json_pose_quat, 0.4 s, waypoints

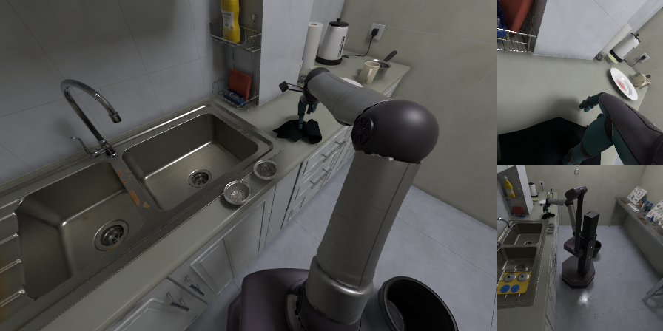R 698 -39 883, 0 0 -100, 98 -19 0, 91, tips 13 -8 124, 20 97 126, 4 98 126, -10 40 66, -21 39 60. Base. Head 2 48. Camera 21 156 1335, 67 2 -75, 4 -100 0
{"arm": {"position": [0.698, -0.039, 0.883], "rotation": [0.000, -0.770, -0.638, 0.003], "gripper": 0.091, "thumb": [0.013, -0.008, 0.124], "index": [0.020, 0.097, 0.126], "middle": [0.004, 0.098, 0.126], "ring": [-0.010, 0.040, 0.066], "little": [-0.021, 0.039, 0.060]}, "base": [0.000, 0.000, 0.000], "head": [0.036, 0.839]}

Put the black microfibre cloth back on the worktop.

{"arm": {"position": [0.698, -0.040, 0.894], "gripper": 0.094, "thumb": [0.013, -0.009, 0.123], "index": [0.021, 0.102, 0.125], "middle": [0.004, 0.102, 0.126]}}
